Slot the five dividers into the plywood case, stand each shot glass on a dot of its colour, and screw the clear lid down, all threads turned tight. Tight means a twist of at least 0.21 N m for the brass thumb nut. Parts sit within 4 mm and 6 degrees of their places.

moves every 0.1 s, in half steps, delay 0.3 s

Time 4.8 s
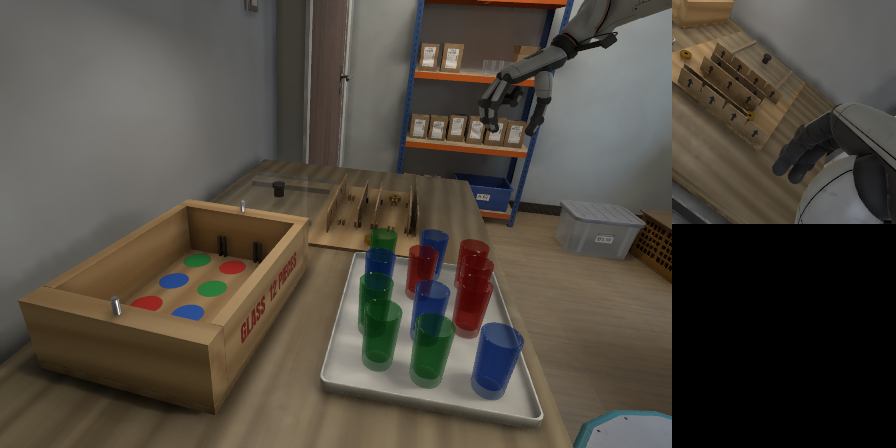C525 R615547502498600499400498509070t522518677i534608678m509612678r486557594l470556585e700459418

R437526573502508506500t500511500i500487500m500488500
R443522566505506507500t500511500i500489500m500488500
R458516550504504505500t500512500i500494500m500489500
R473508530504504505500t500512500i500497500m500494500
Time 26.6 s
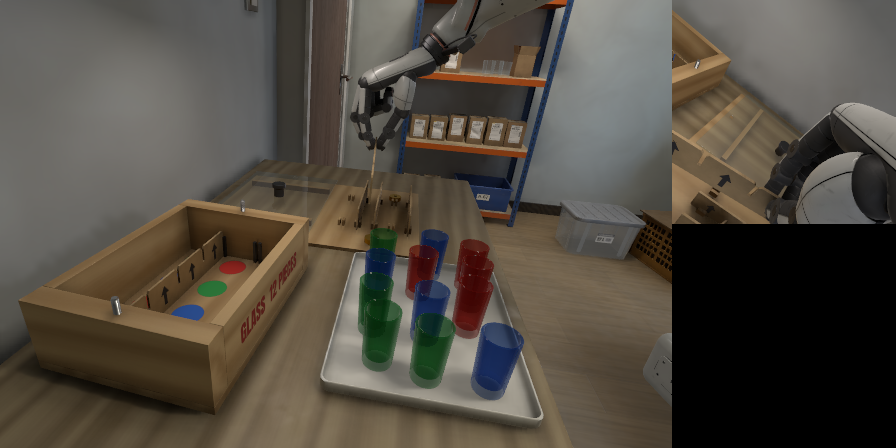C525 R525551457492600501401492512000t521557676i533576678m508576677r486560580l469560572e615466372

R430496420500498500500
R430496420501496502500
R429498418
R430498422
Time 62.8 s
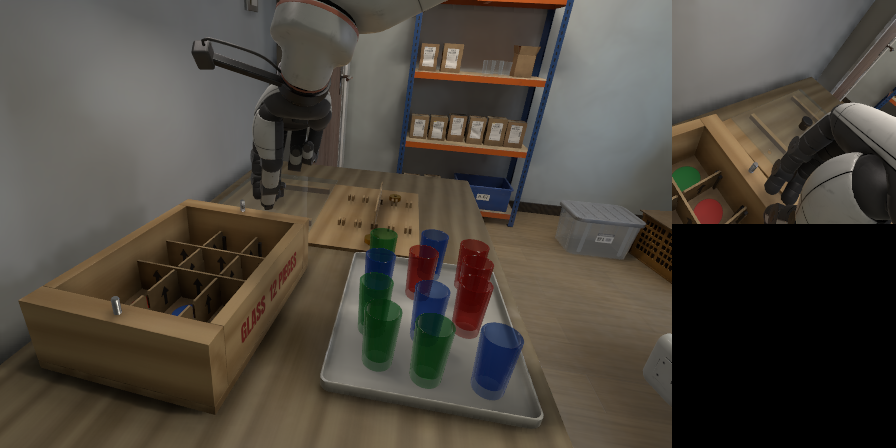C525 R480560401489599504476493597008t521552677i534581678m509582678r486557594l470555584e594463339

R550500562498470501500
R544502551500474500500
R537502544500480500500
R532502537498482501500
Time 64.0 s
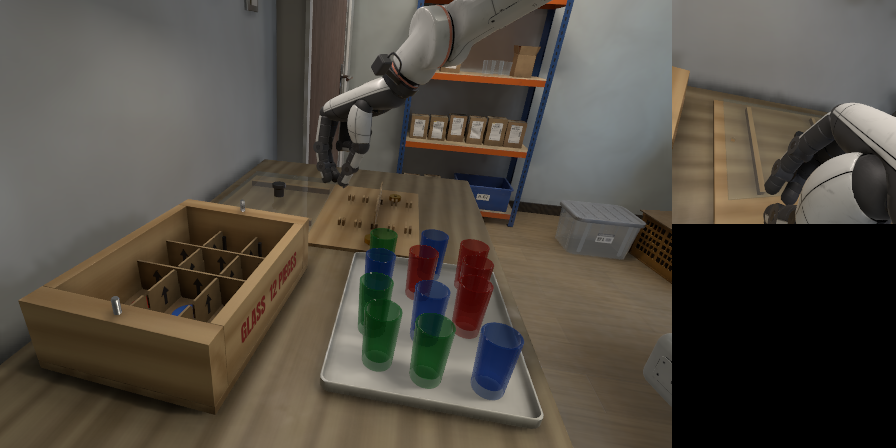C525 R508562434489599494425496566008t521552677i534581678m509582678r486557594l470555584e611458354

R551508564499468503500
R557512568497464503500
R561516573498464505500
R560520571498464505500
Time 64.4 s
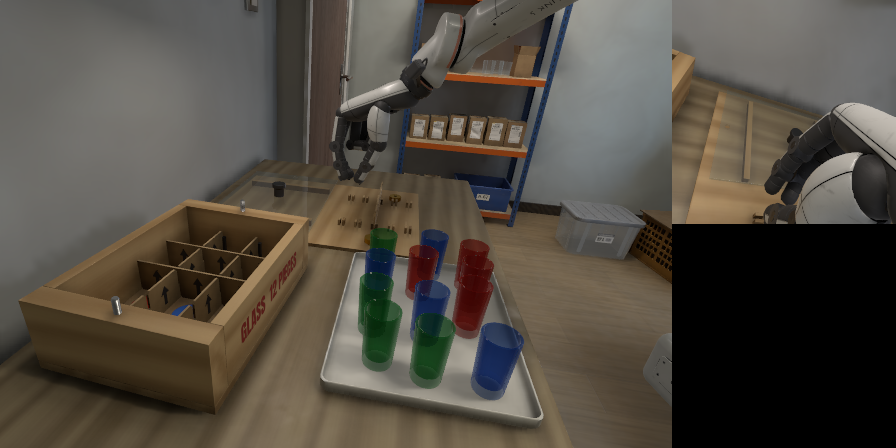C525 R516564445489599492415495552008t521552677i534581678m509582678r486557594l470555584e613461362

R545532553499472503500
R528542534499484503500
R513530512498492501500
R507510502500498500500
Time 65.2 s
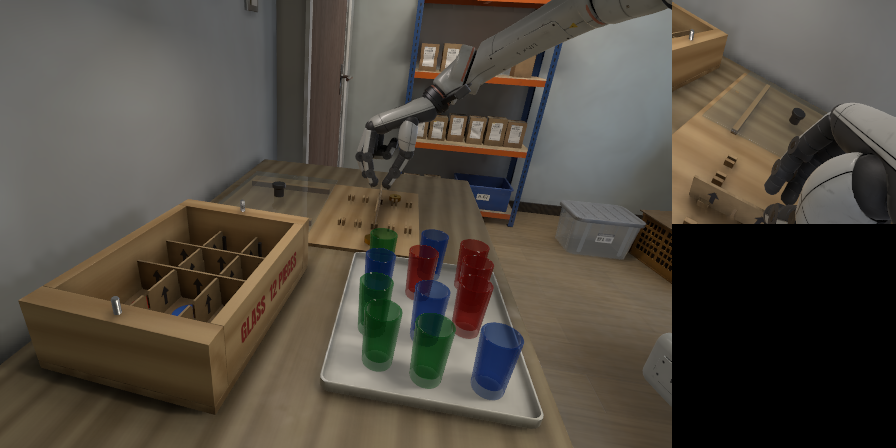C525 R533574464489598485402492519008t521552677i534581678m509582678r486557594l470555584e614477385

hold
R499496496
hold
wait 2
R503518497
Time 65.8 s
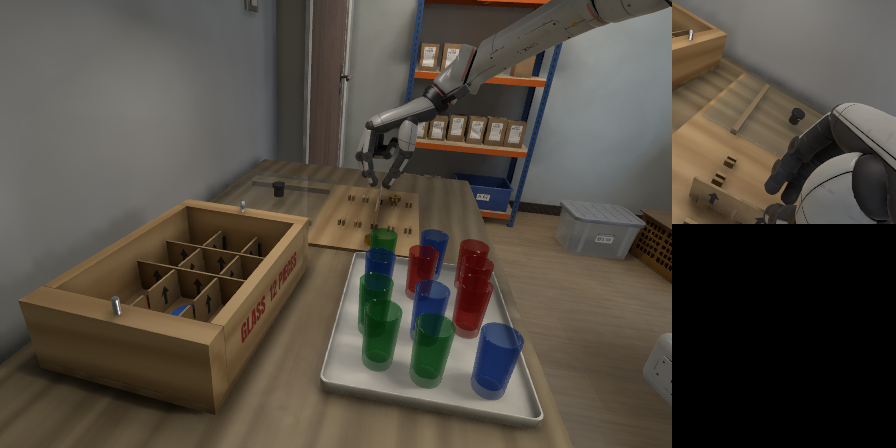C525 R532574464489598486402492519008t521552677i534581678m509582678r486557594l470555584e614477384

R505538496
R504544499
R502534499
R501518497
hold
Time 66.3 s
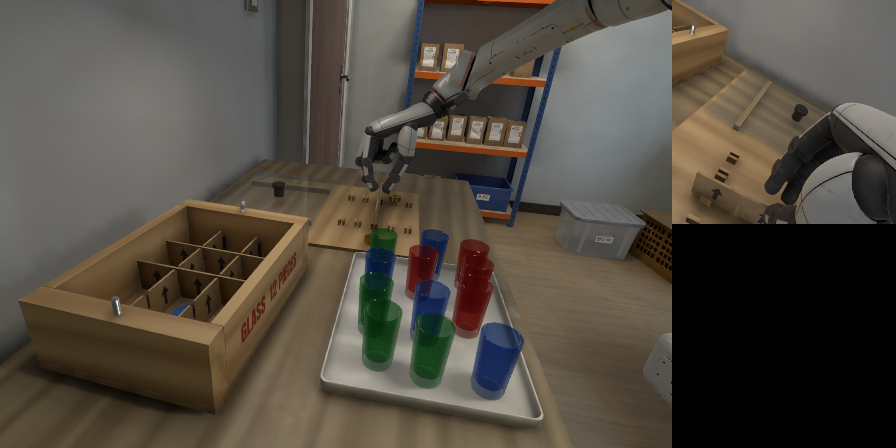C525 R533578464490598486402492519008t521552677i534581678m509582678r486557594l470555584e613478385

R501498497
hold
Rt500503500i500497500m500497500
Rt500506500i500495500m500495500
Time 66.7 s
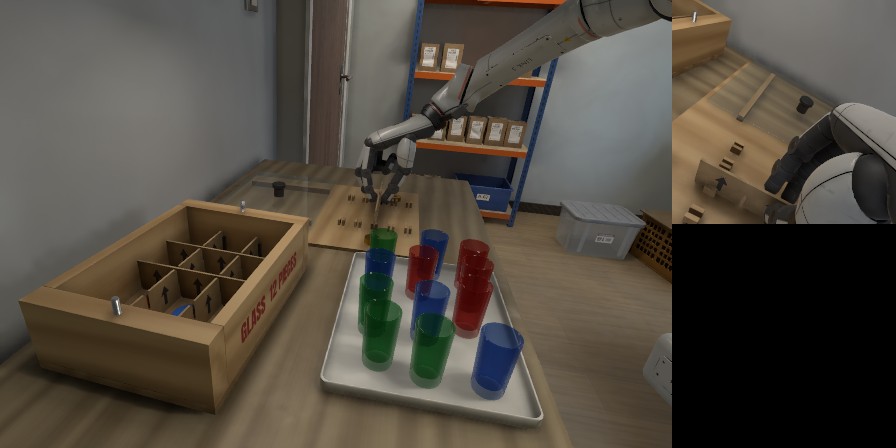C525 R533583464489598486402492519008t521552677i534581678m509582678r486557594l470555584e613479387

Ri500494500m500495500
Rt500505500i500494500m500495500
Rt501504498i499498499m500499499
Rt501510496i498496498m500497498r500500497l501500498
Rt502516494i498494497m499495496r500500496l501501496
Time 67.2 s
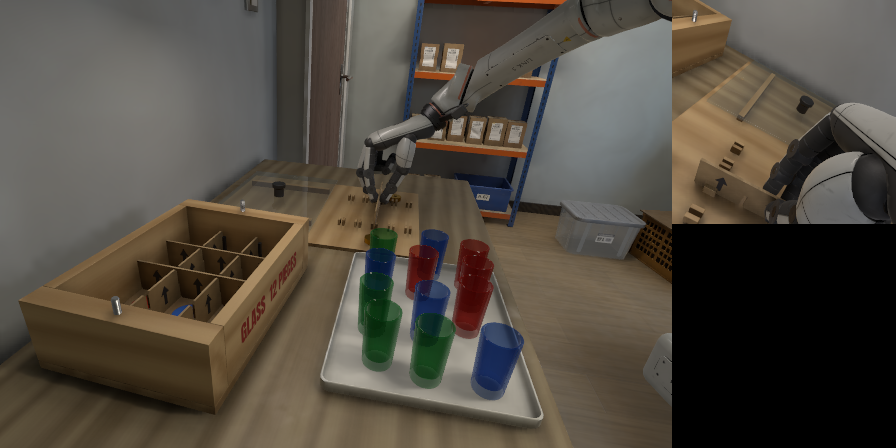C525 R533583464489598486402492519000t521555677i534577679m509577678r486557594l470555584e613479386

Rm499494497r500500496
R501494497t502515495i498493497m499493497r500500496l501501496
R501474497i498493497r500500496l501501497
R502446499r500500496l500501497
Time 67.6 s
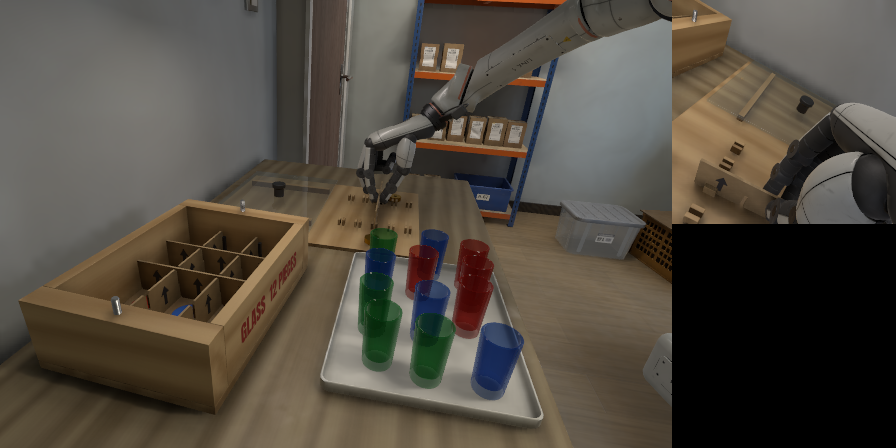C525 R533583464489598486402492519000t521557676i534576678m509577677r486557591l470556581e613479386

R502418499r500501496l500501497
R499402496
R488402481500504500500r499501496l500501497
R476410462501512497500
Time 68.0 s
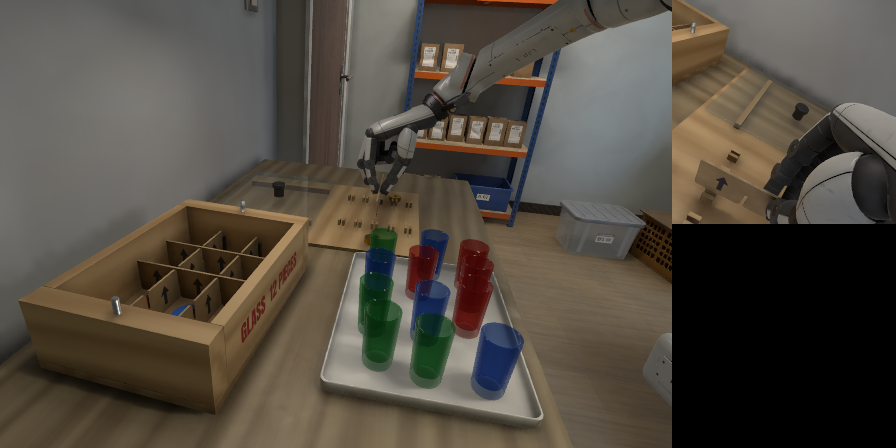C525 R533577464489598486402492519000t521557676i533576678m508577678r486557587l470557578e613477385

R461430440501522497500r499501497l500501497
R446454424501526497500
R440476414501530497500r500502498
R440488414501532497500
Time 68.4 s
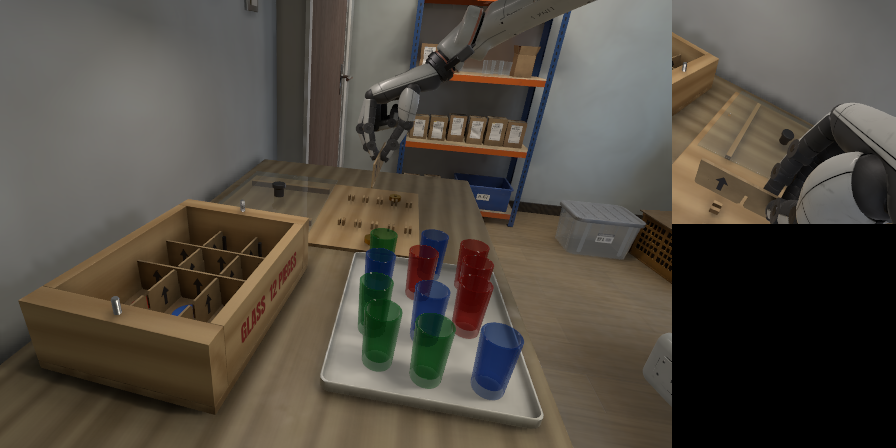C525 R530557460489599487403493524000t521557676i533576678m508577678r486558582l470559574e615469377

R443494415501530497500
R446496418501528497500r500502499
R456498432502524499500
R464498448502520499500
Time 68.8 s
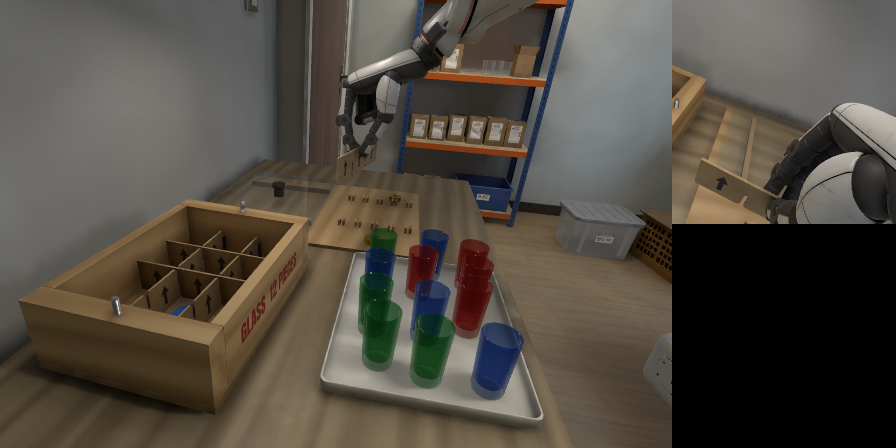C525 R516551441488599490412494548000t521557676i533576678m508577678r486560580l469559572e616459360

R469498454500518500500
R472498455500516500500
R472498455500516500500
R472498455500516500500
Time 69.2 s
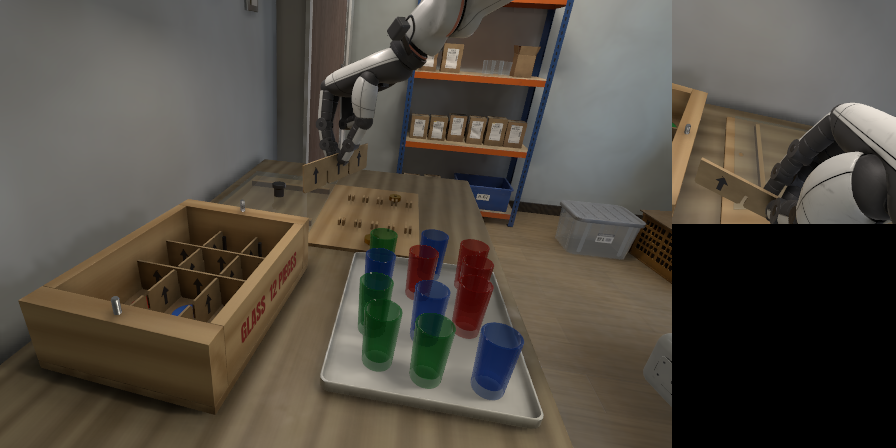C525 R507550429488599493421494561000t521557676i533576678m508577678r486561579l469559572e615455350

R470498456500516500500
R470498456500516500500
R466498447500518500500
R459498439502522499500
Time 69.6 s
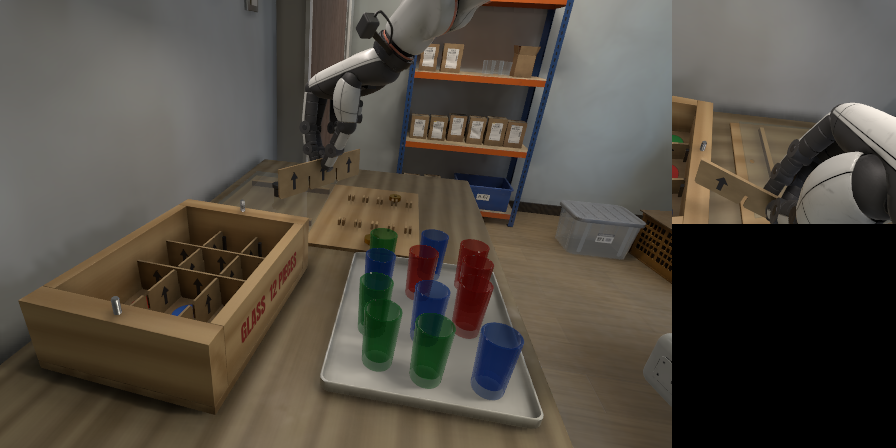C525 R499550418487599495430494571000t521557676i533576678m508577678r486561579l469559572e614454345

R451496431502526499500
R446498423500530500500
R443498415500532500500
R440498414501532502500
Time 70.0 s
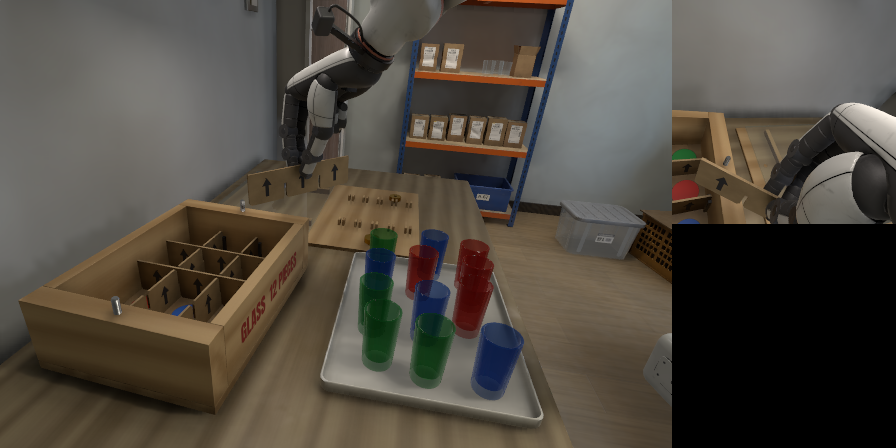C525 R490550406487599498442494581000t521557676i533576678m508577678r486561579l469559572e611454341

R441498416501532502500
R441500411501532502500t501514495
R441500411501532502500
R440500414498532501500
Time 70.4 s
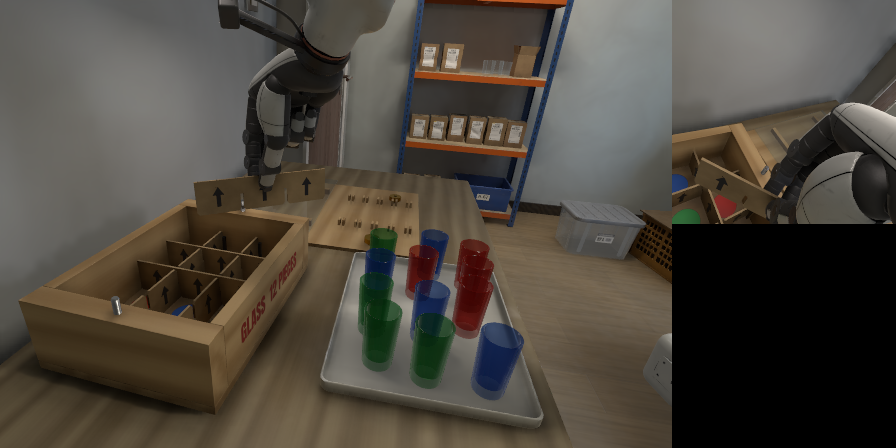C525 R477550389486599502463493593000t521557676i533576678m508577678r486561579l469559572e601458336

R440500414498530501500
R442504418499530503500
R449510426499526503500
R468526452498516501500
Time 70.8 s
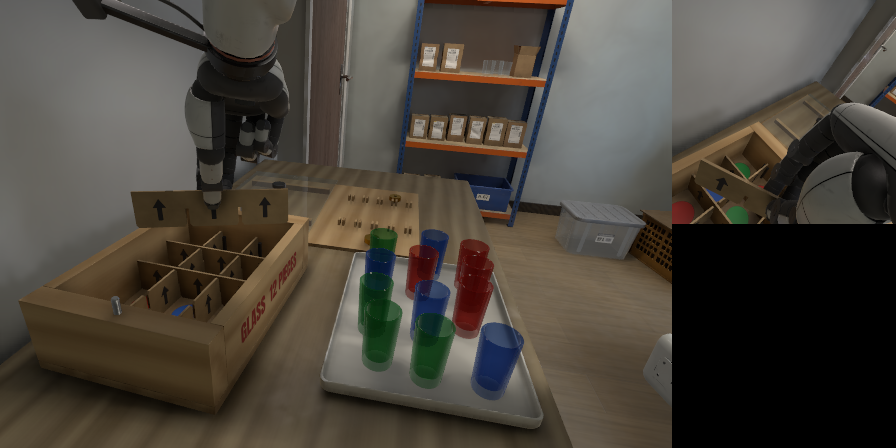C525 R464550370485599506488492599000t521557676i533576678m508577678r486561579l469559572e586467329

R488536481498508501500
R497524499
R501506502
hold
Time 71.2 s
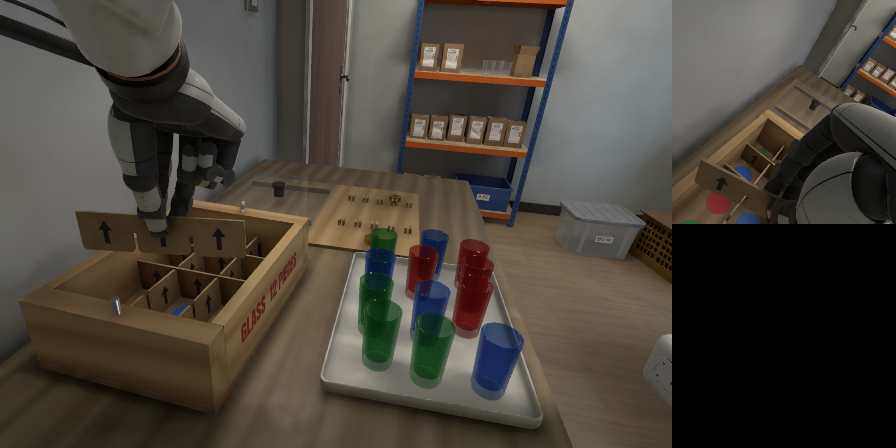C525 R454553357485598509504492600000t521557676i533576678m508577678r486561579l469559572e571482322

R503500501
hold
hold
R503498503
hold
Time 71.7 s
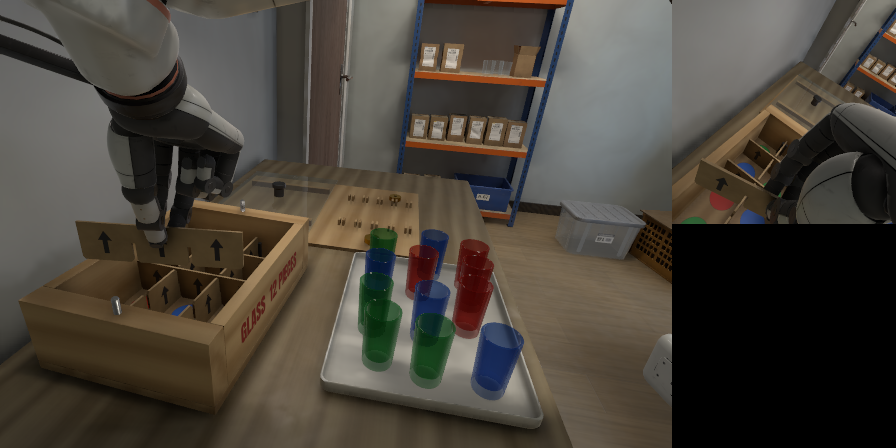C525 R454556356485598508505492600000t521557676i533576678m508577678r486561579l469559572e570484321

hold
hold
R500502500502502499500
R500508500
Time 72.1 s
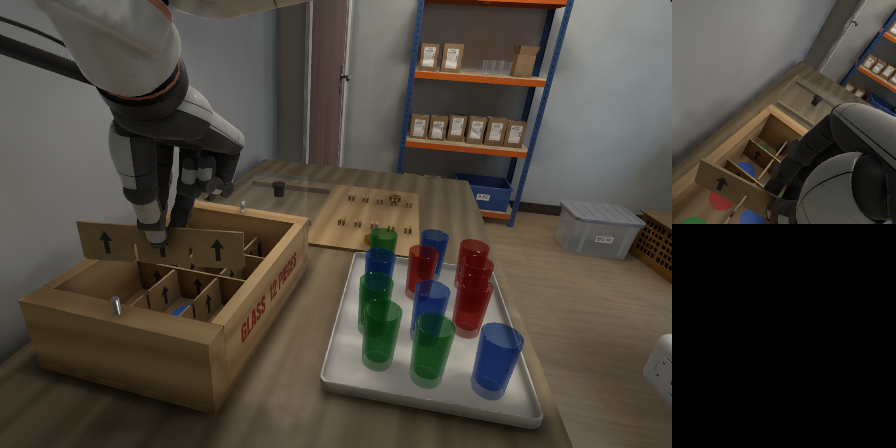C525 R454556356485598508505492600000t521557676i533576678m508577678r486561579l469559572e570483322

R500514500
R501516502
R503522501500502500500
R503530501500506500500
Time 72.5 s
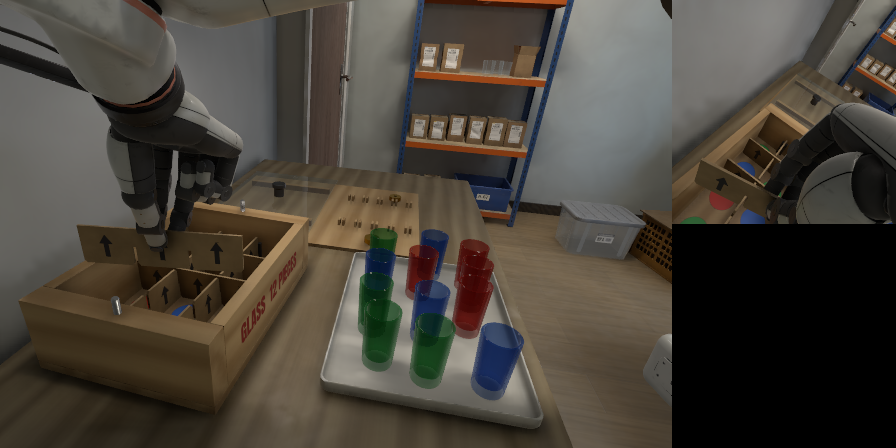C525 R454558356485598509506492599000t521557676i533576678m508577678r486561579l469559572e569485321

R502532499500510500500
R502528499500512500500
R502514499500510500500
hold
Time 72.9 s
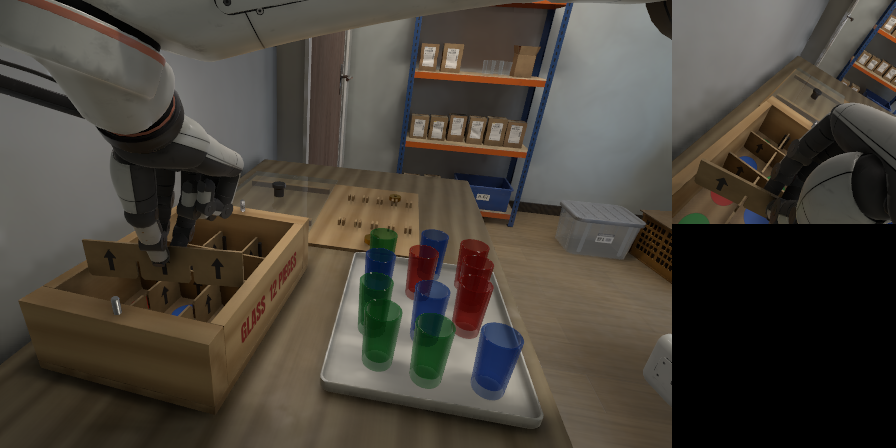C525 R454564357486598510509492599000t521557676i533576678m508577678r486561579l469559572e568487321

hold
hold
R500502500500510500500
R500506500500520500500
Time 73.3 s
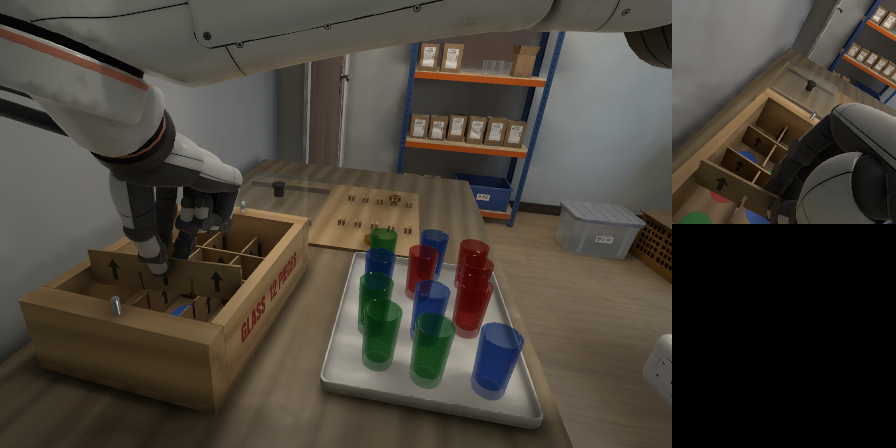C525 R454566356486598511514491599000t521557676i533576678m508577678r486561579l469559572e565491321

R499512498500518500500
R502512499500510500500
R503516501
R503520501
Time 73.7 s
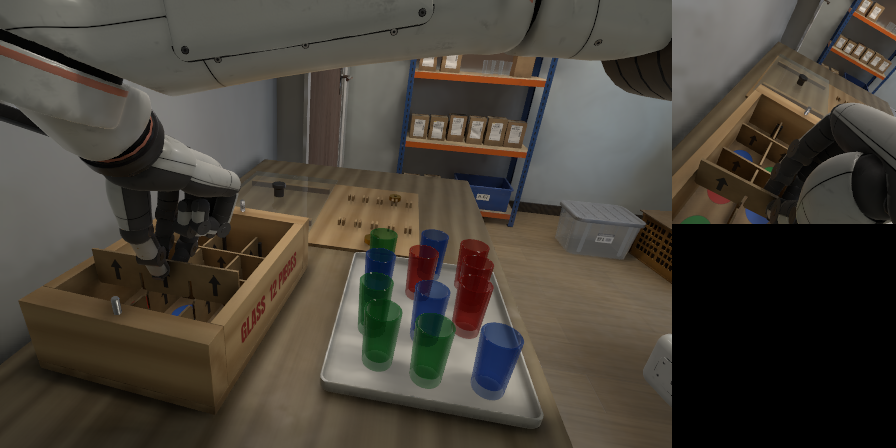C525 R453567356487598512522491597000t521557676i533576678m508577678r486561579l469559572e563496320

R503514501
hold
hold
hold
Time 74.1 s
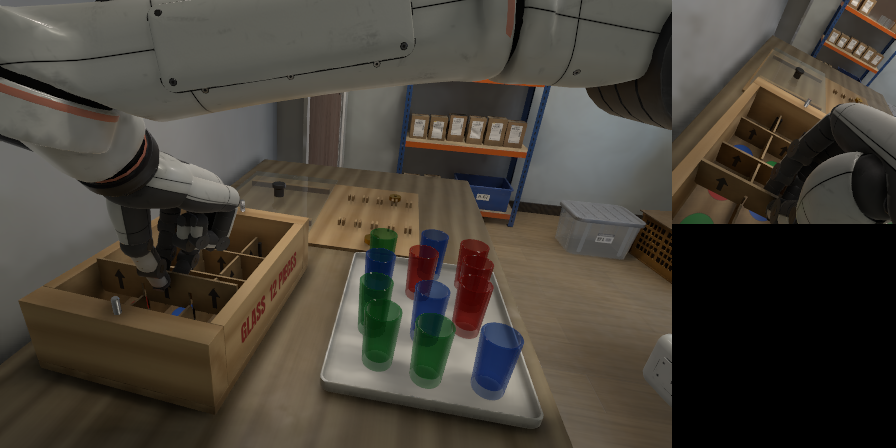C525 R453572356488598512526491596000t521557676i533576678m508577678r486561579l469559572e561500320

R503508501
R503518501
R504526500
R502528499
R502532499
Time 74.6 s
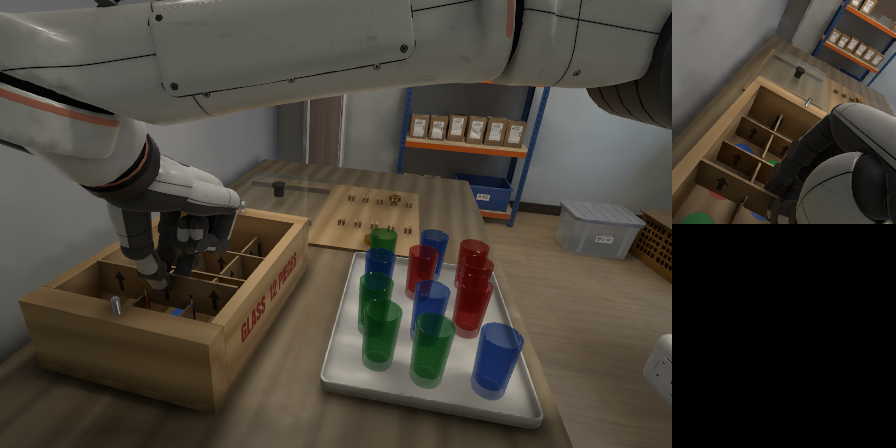C525 R453572356487598512526491596000t521557676i533576678m508577678r486561579l469559572e561500320

R503530501
R503514501
hold
hold
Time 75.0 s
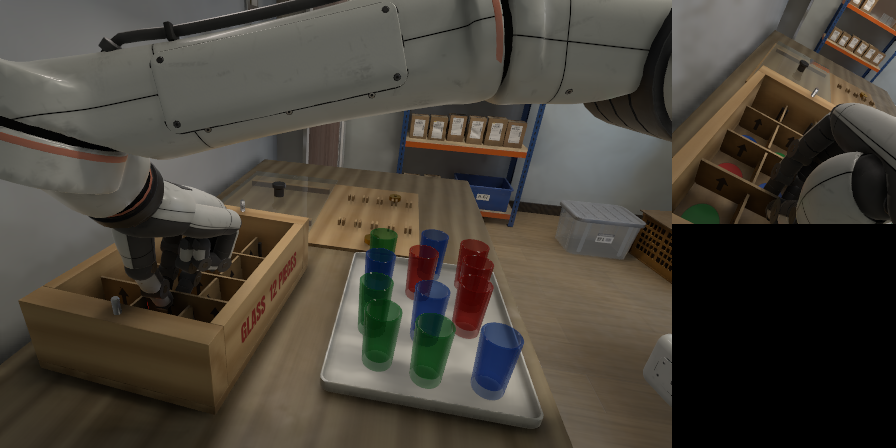C525 R454579356488598512526491596000t521557676i533576678m508577678r486561579l469559572e560502320

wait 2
Rt500510497i499495499m500495498
Rt500503499i500498499m500498499
Rt500499500i500501500m500501500
Rt500499500
Rt500499500i500502500m500502500
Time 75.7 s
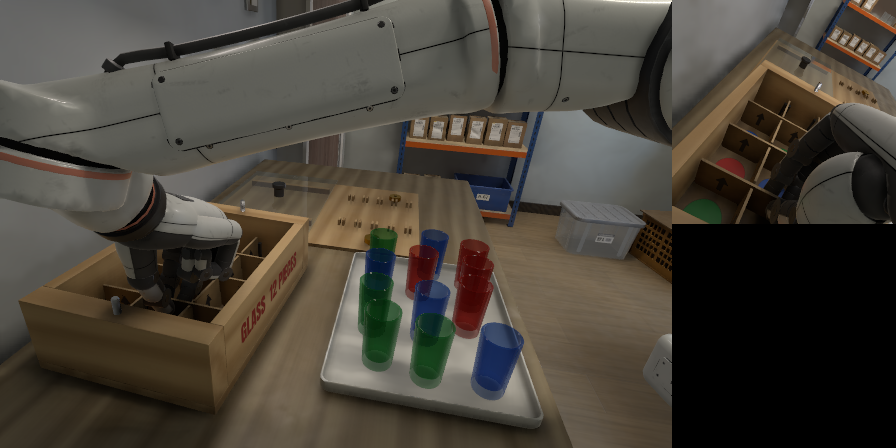C525 R454581356488598512526491596000t521557676i533576678m508577678r486561579l469559572e560502320

Rt500498500i500502500m500503500
Ri500502500
Ri500502500r500499502l500499502
R503496501t501499500
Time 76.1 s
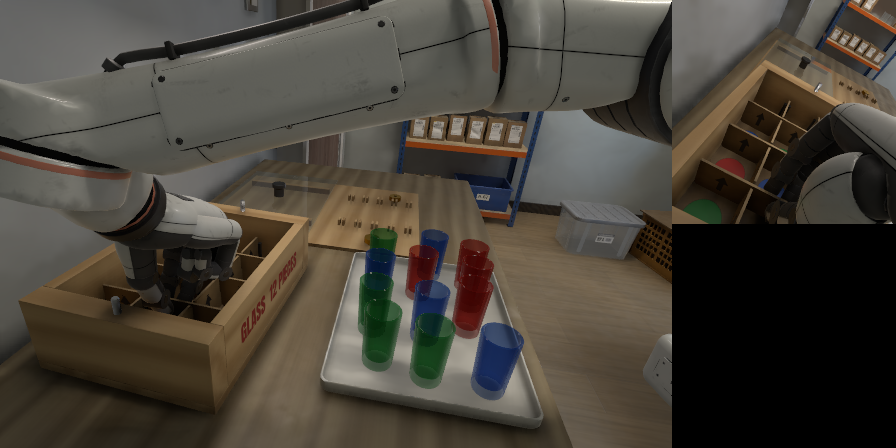C525 R454581356488598512526491596002t520555677i534578678m509579678r486561579l469559572e560502320

R503474501t501499500i500501500r500497508l501497507
R502448499t501499500r500498505l501498505
R502422499r500496506
R503414501t500499500r500497505l500500502
R503424501l500500502
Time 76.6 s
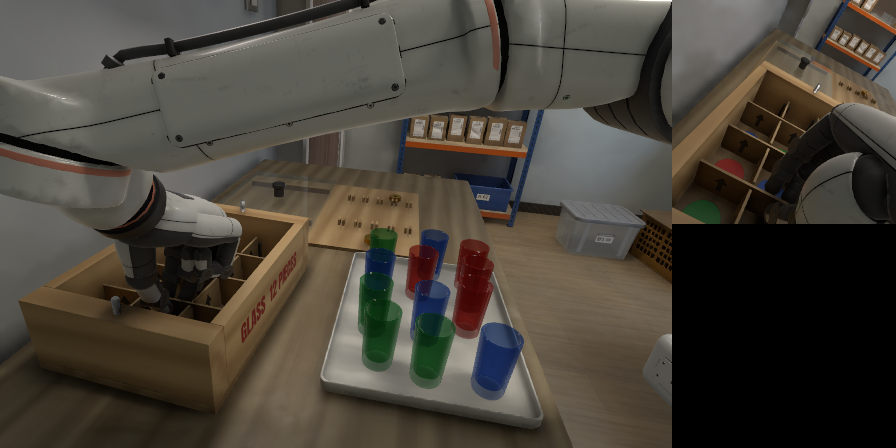C525 R454581356488598512526491596006t521553677i534580678m509581678r486560582l469558574e560502320

R503448501r500500503l500500502
R503474501r500501502l501500502
Rl501500502
Rr500501502l501500502
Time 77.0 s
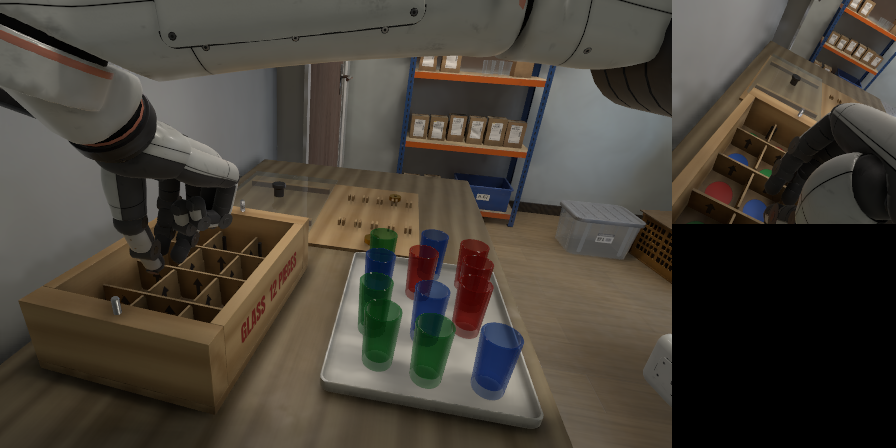C525 R453562356487598512526492596008t521552677i534581678m509581678r486555590l469556580e562498320

Rl500500502
Ri500501500l500500502
Rt500493502i500510503m500496496
Rt499473504i499532505m499483479
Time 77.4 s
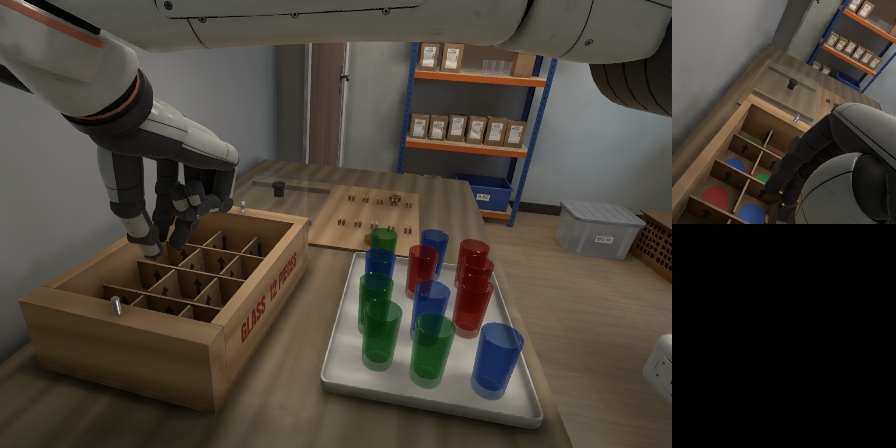C525 R454559356488598512526491596008t521552677i534581678m509581678r486556593l470556583e561498320

Rt500450502i494551502m499477452
Rt500444497i489553495m499487441
Rt501459494i491535493m501499458
Ri494515495m502503480
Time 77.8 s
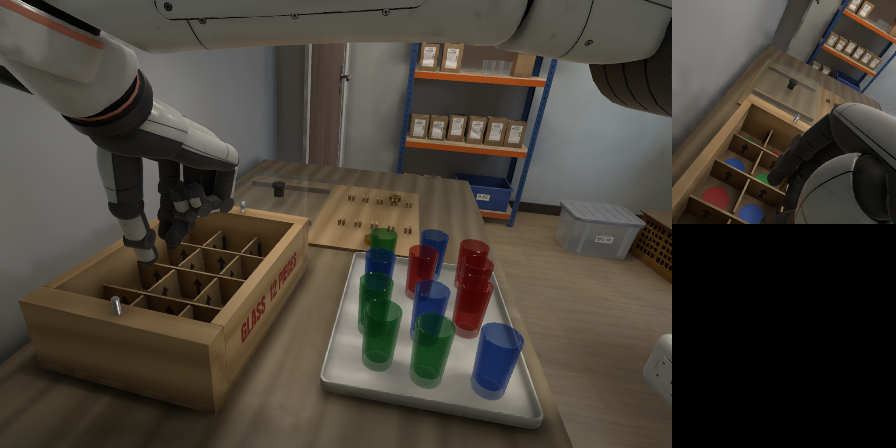C525 R454559356488598512526491596029t520535680i533603683m508568663r486557594l470556584e561498320

Rm501501493
Rt500498500m501501495
hold
hold
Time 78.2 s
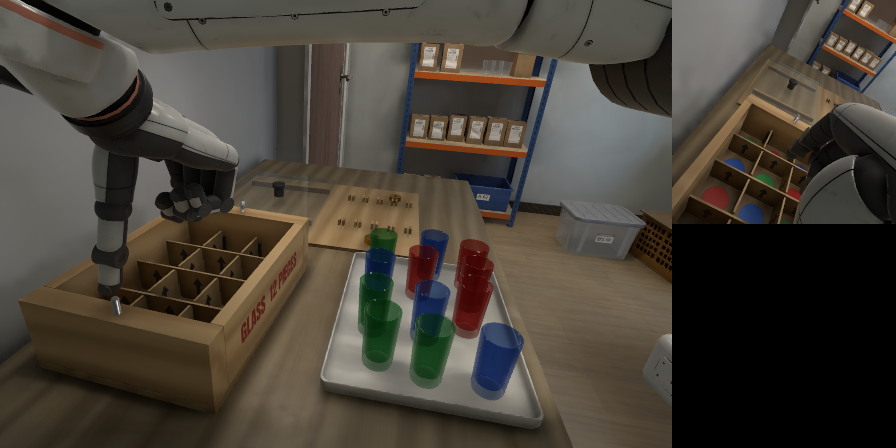C525 R454559356488598512526491596096t521485675i523644678m508561610r486557594l470556584e561498320

hold
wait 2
R522498496501500497500t500508501i499499500
R546498492501498497500t500514501i499493500
R566498487501494497500t500516501i500491500
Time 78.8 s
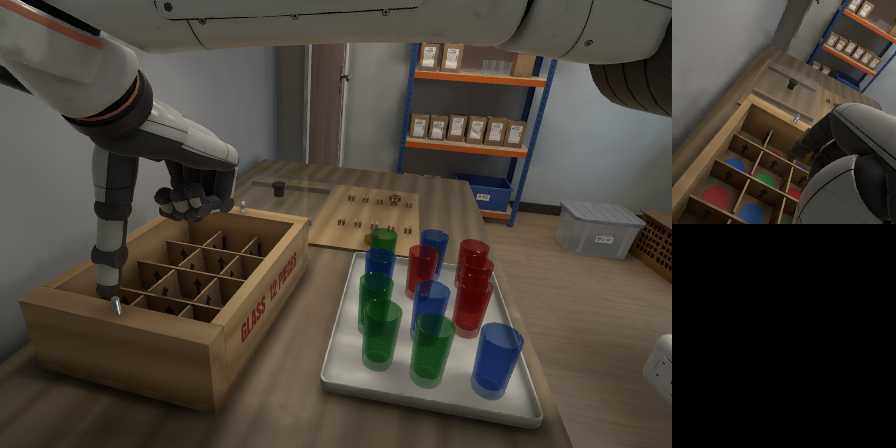C525 R454559356488598512526491596097t521484675i522644678m509562606r486557594l470556584e561498320

R578498486502494495500t500513500i500491499
R587500485503494492500t500513500i500491499
R598502483503494492500t500514500i500489500
R608502479503494490500t500514500i500487500
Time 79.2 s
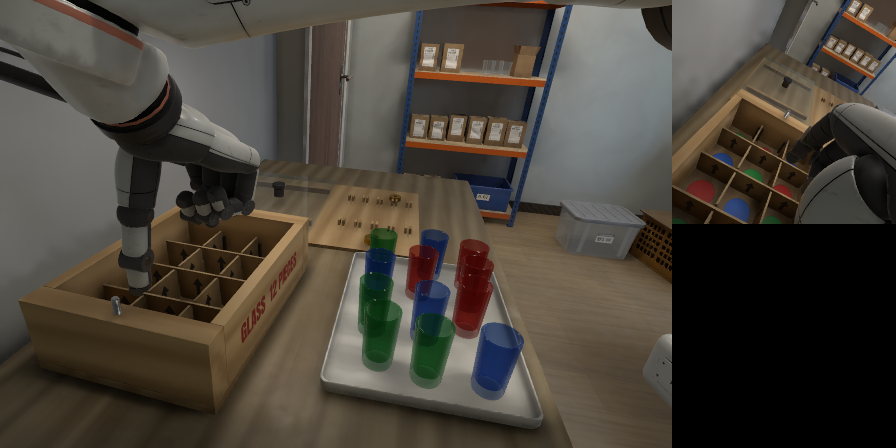C525 R462560355489599513524490597080t522498676i521636679m509562606r486557594l470556584e569486320

R610500478503492490500t500512500i500487500
R609502481503492490500t500510500i500488500
R610502480502494488500t500509500i500488500
R609504481504494488500t500508500i500488500
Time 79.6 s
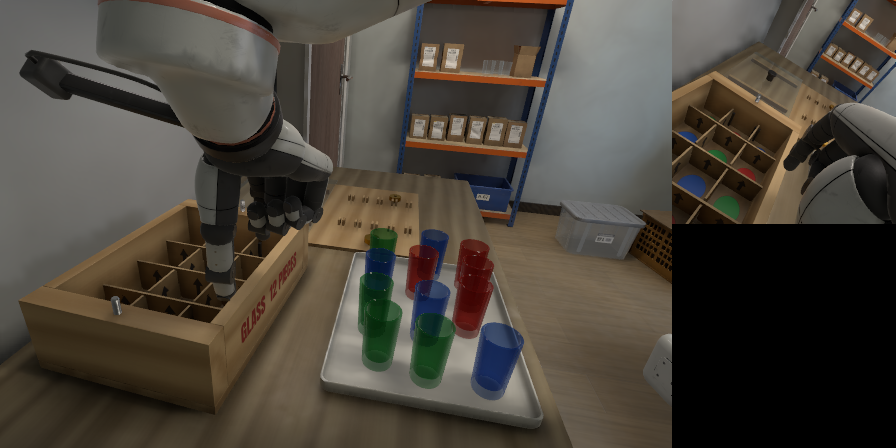C525 R483560350492599515518487598056t521515676i521622678m509562606r486557594l470556584e585468318

R608506479504492488500t500509500i500488500
R588518484503494490500t500509500i500488500
R556534491t500510500i500488500
R526538496500500496500t500510500i500488500
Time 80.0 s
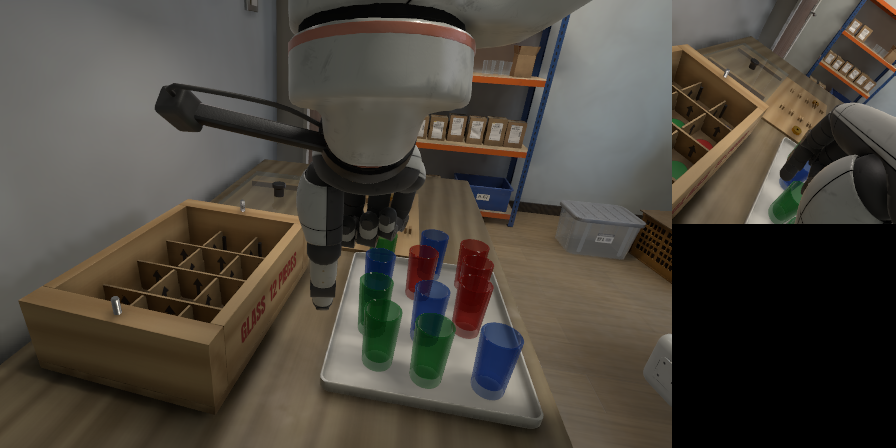C525 R504561346496599516512485598038t521525676i521608678m509562606r486557594l470556584e602457318

R510520498t500510500i501488500
Rt500510500i500494500
Rt500499500
Rt500504499i501493498m500500498r499501499l501500499
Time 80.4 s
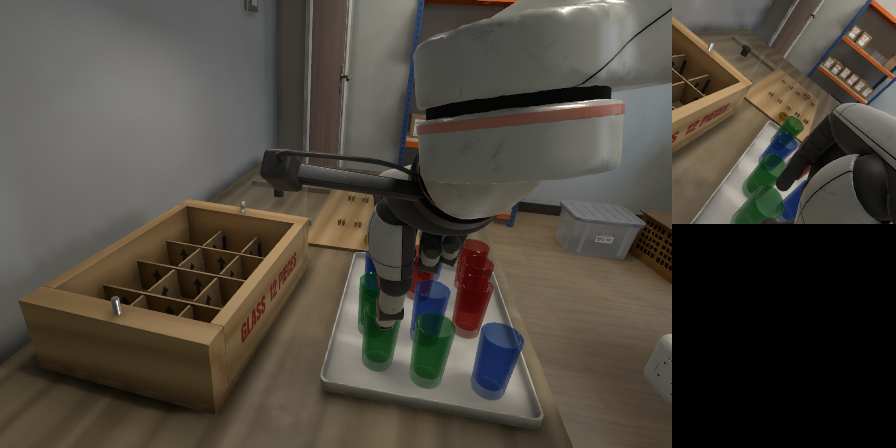C525 R520567343500598518507482598017t521538677i522591678m509562606r486557594l470556584e609454317

Rt500503500i500498500m499500500r499500500l500499500
R501498502t500504500
Rt500503501m500500501r500500501
Rt500504499i501496499m500500499r500501499
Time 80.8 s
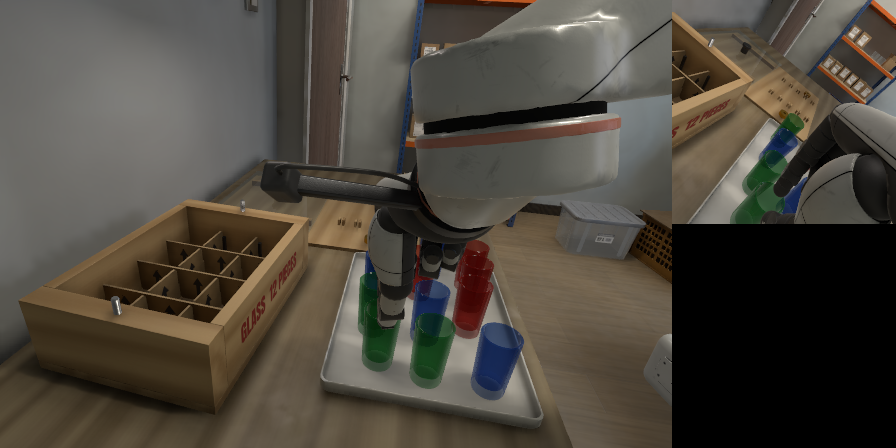C525 R521568343501598518507482598008t521544677i522585678m509562606r486557594l470556584e608454317

Rt500502500i500501500m501500500r500501500
Rm500500501
Rm500500501r500500501
hold
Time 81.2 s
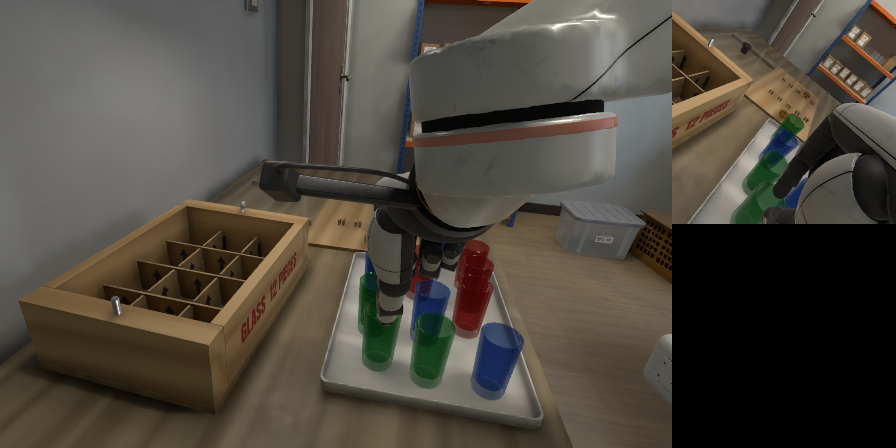C525 R520568343501598518507482598001t522549677i523582678m509562605r486557594l469555584e608454317

hold
R502516499
R501534497
R502540499
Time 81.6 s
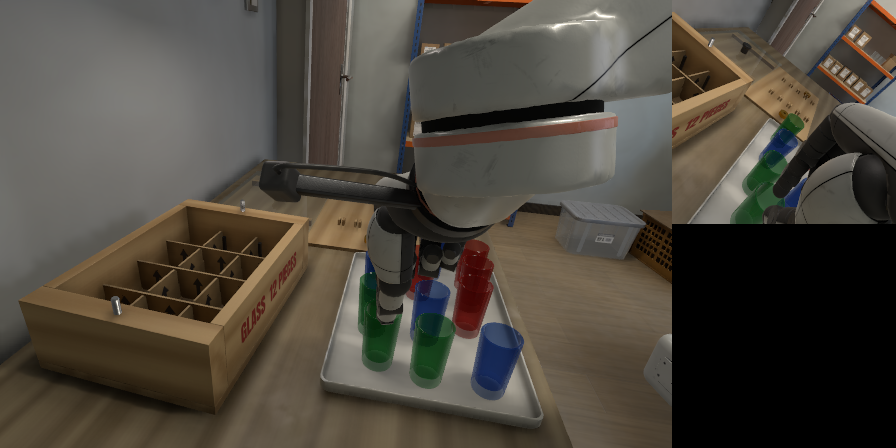C525 R520568343501598518507482598001t522550677i523583678m509562606r486557594l469555584e608454317

R503534501
R503518501
hold
hold
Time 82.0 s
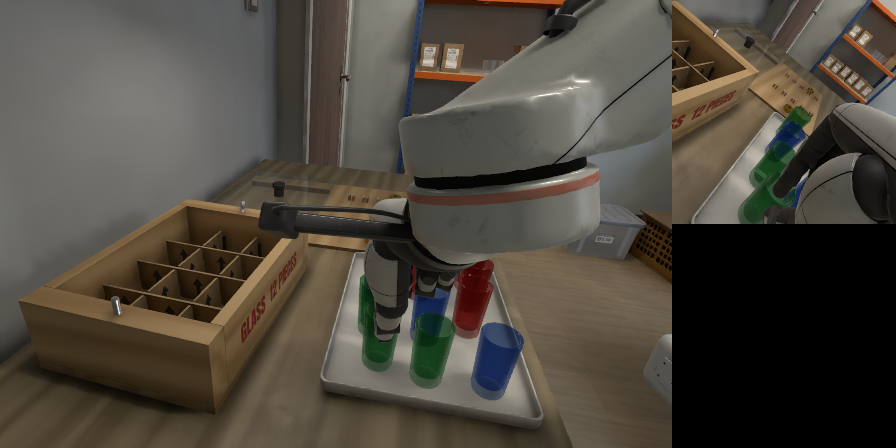C525 R520574343501598518507482598001t522550677i523583678m509562606r486557594l469555584e605456316

hold
Rt500503500i500497500
Rt500505500i501495500
Rt500505500
Rt500505500i501495500
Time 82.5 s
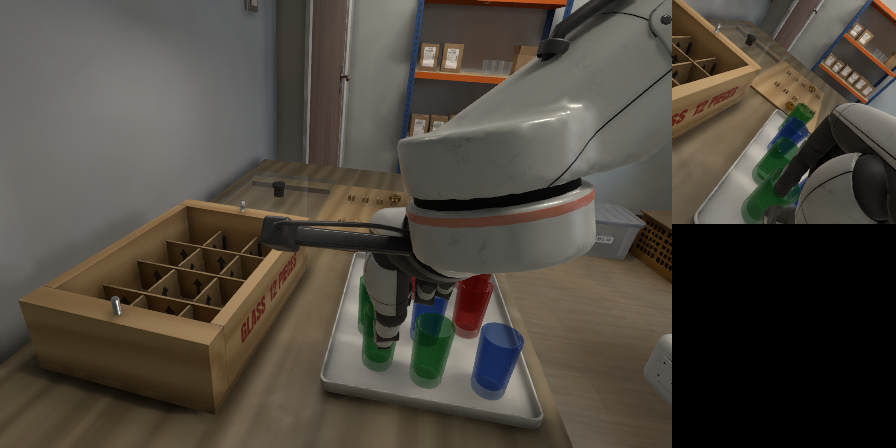C525 R520576342501598518507482598001t522550677i523583678m509562606r486557594l469555584e604456316

Rt499504500i500495500
Rt500502500i500498500
Rt500504498i500495498m500500499r500500499
Rt501509496i502491496m500499495r500500496l501501497
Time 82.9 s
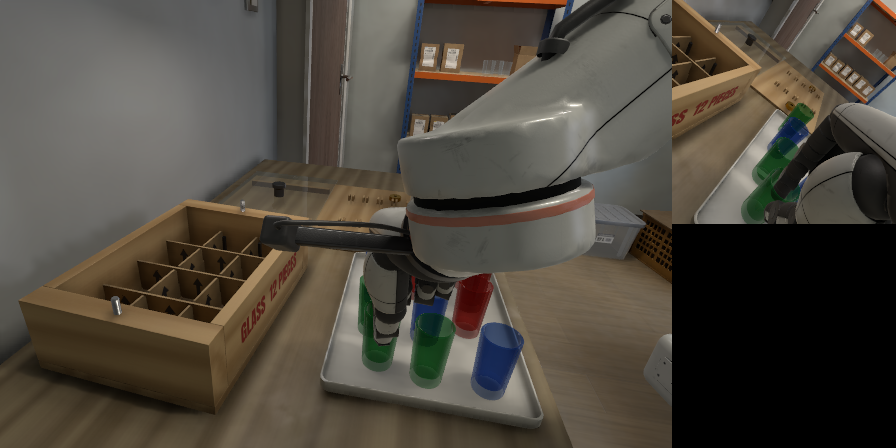C525 R520576342501598518507482598000t522555677i523579678m509562606r486557594l469555584e604456316

R503496501t501513495i502487495l502501496
R503476501m500500495r500500496
R502450499m500500495r500500496l501501496
R502422499t502510497i502490496r500500496
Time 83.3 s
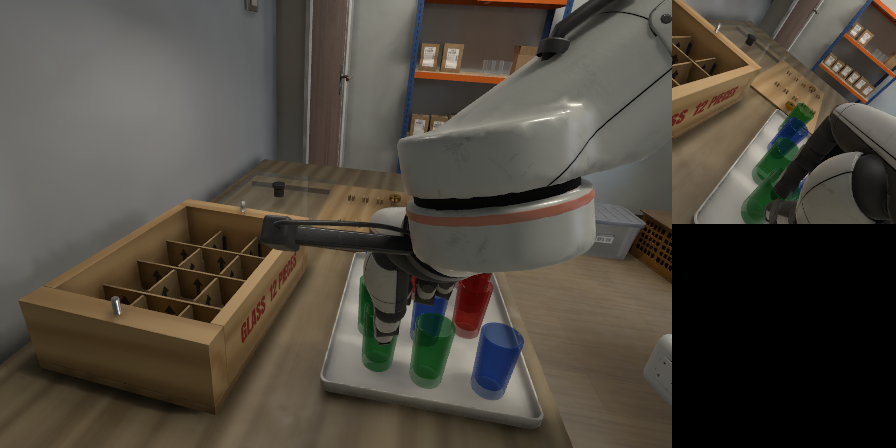C525 R520576342501598518507482598000t521556677i523577678m509562605r486557593l469555584e604456316

R501404502t501508498i501492497m500500496r500501496l500501497
R491402510499496498500t501510497i501490497m500500496r500501496l500501497
R477414522499494498500t501511496i502488496m500500496r500501496l500501497
R452446541500488500500t501513496i502486495m500500496r500501496l500501497
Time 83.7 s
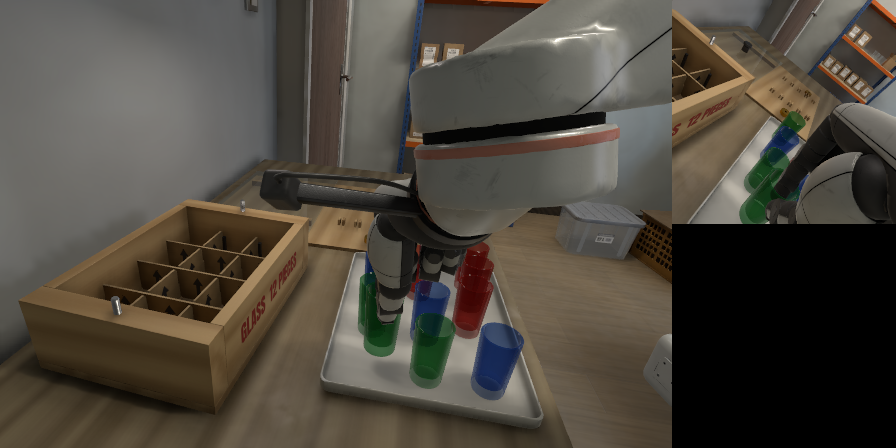C525 R521569342501598518507482598000t521557676i523576678m509561598r486557588l470557579e609454317

R428476557503482501500m500501496r500501497l500501497
R420496564503480501500t502513496r499501497
R418498565503480503500m500502498r499502498l500501499
R418498565503478503500
